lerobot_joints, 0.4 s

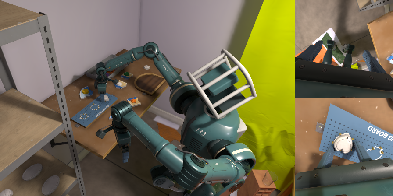R joints -33 133 1 80 -44 66 6, 457 -504 868, 0 0 -100, 22 98 0, 56. L joints 122 13 -98 76 -59 98 -117, 461 21 1022, 0 0 -100, 0 -100 0, 110. Torso joints 244. Base. Camera 589 572 1765, -29 -71 -64, -95 31 7
{"right_j1.pos": -32.6, "right_j2.pos": 133.2, "right_j3.pos": 1.3, "right_j4.pos": 79.8, "right_j5.pos": -43.7, "right_j6.pos": 65.5, "right_j7.pos": 5.5, "right_grip.pos": 51, "left_j1.pos": 122.3, "left_j2.pos": 12.5, "left_j3.pos": -97.8, "left_j4.pos": 75.5, "left_j5.pos": -59.3, "left_j6.pos": 97.6, "left_j7.pos": -117.1, "left_grip.pos": 100, "t1.pos": 243.7, "forward.pos": 0.0, "left.pos": 0.0, "turn_left.pos": 0.0}

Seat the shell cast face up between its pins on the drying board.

{"right_j1.pos": -31.2, "right_j2.pos": 133.4, "right_j3.pos": 1.6, "right_j4.pos": 79.2, "right_j5.pos": -43.6, "right_j6.pos": 67.5, "right_j7.pos": 3.9, "right_grip.pos": 51, "left_j1.pos": 122.3, "left_j2.pos": 12.5, "left_j3.pos": -97.8, "left_j4.pos": 75.5, "left_j5.pos": -59.3, "left_j6.pos": 97.6, "left_j7.pos": -117.1, "left_grip.pos": 100, "t1.pos": 243.8, "forward.pos": 0.0, "left.pos": -0.3, "turn_left.pos": 0.0}
